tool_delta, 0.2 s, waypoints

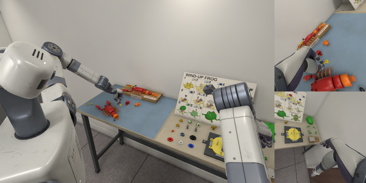R 314 396 363, 0 100 0, 96 0 29, 96, tips 15 -12 123, 21 106 124, 4 106 125, -13 107 122, -28 104 102. L -156 612 975, 0 100 2, -68 1 -73, 0, tips 15 -39 125, 17 -54 126, 6 -44 70, -10 -40 63, -21 -40 57. Base. Camera 685, -2 48 88, 100 3 0

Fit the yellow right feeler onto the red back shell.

R501500500 L441516499502500510500t501497499i500503499m500500501r500500500l500500500 B500500500
